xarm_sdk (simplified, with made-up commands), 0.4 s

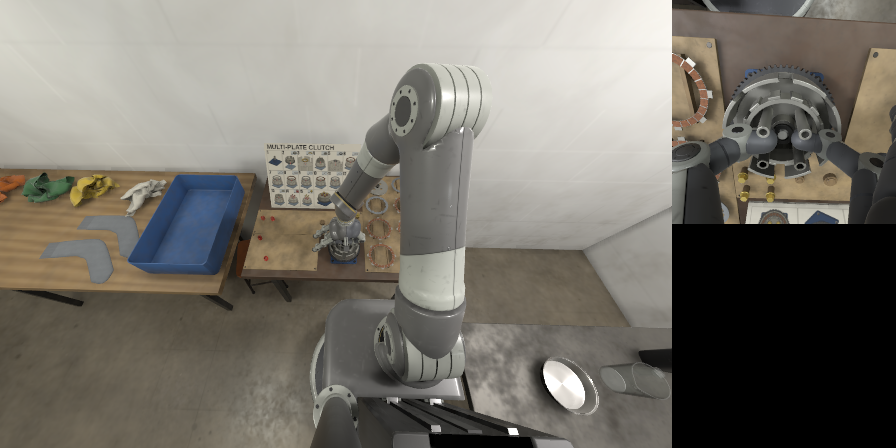R 438 138 71, 0 0 -100, 0 100 0, 13, tips 0 -19 154, 30 115 165, 0 18 158, -30 116 164. Camera 8 158 875, 55 1 -84, 3 -100 0
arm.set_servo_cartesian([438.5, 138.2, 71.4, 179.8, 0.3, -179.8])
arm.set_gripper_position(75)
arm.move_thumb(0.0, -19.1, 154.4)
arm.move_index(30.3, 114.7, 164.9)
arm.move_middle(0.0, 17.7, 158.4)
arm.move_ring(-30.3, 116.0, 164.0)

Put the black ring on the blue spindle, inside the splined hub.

arm.set_servo_cartesian([438.5, 137.7, 57.8, 179.9, 0.0, -179.8])
arm.set_gripper_position(0)
arm.move_thumb(0.0, -14.9, 155.3)
arm.move_index(30.3, 109.6, 168.2)
arm.move_middle(0.0, 6.9, 155.1)
arm.move_ring(-30.3, 109.9, 168.5)
